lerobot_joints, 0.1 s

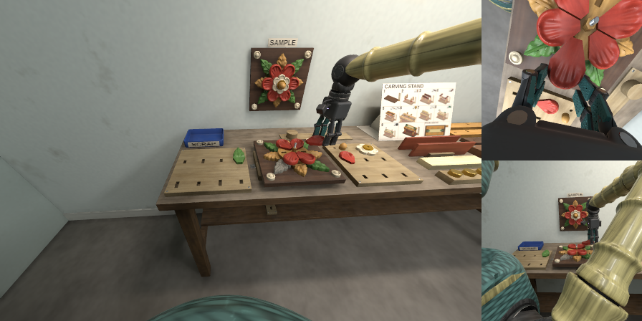R joints 141 23 40 93 -43 -72 102, 770 -123 97, 0 0 -100, 88 47 0, 57. Torso joints 414. Camera 133 26 405, 76 24 -60, 30 -96 0
{"j1.pos": 141.0, "j2.pos": 23.2, "j3.pos": 40.5, "j4.pos": 92.5, "j5.pos": -42.7, "j6.pos": -71.8, "j7.pos": 102.2, "grip.pos": 51, "t1.pos": 413.5}

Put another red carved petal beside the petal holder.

{"j1.pos": 139.6, "j2.pos": 27.4, "j3.pos": 43.0, "j4.pos": 92.6, "j5.pos": -46.6, "j6.pos": -75.0, "j7.pos": 87.4, "grip.pos": 37, "t1.pos": 413.1}
